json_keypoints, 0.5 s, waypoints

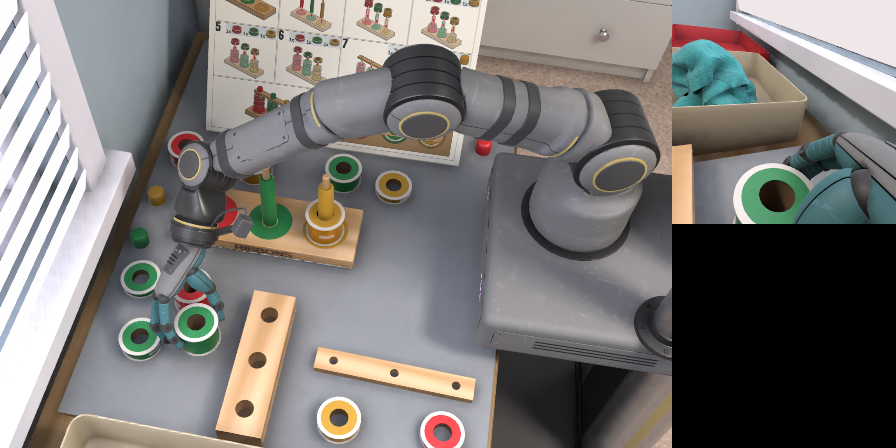R 547 232 832, -40 40 -82, 71 70 0, 51, tips 12 7 104, 20 71 106, 5 71 105. Base. Camera 296 720 1848, 8 -56 -83, -99 -16 2
{"arm": {"points": [595.6, 183.5, 930.3, 521.8, 207.0, 832.0, 572.4, 257.1, 831.8], "thumb": [12.3, 7.1, 104.5], "index": [19.7, 70.7, 105.5], "middle": [5.3, 71.1, 105.3]}, "base": [0.0, 0.0, 0.000]}

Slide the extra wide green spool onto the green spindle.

{"arm": {"points": [563.3, 21.9, 1072.7, 508.3, 72.0, 974.5, 559.0, 96.2, 974.5], "thumb": [12.6, 21.7, 103.5], "index": [19.0, 64.6, 105.3], "middle": [5.2, 62.3, 104.1]}}
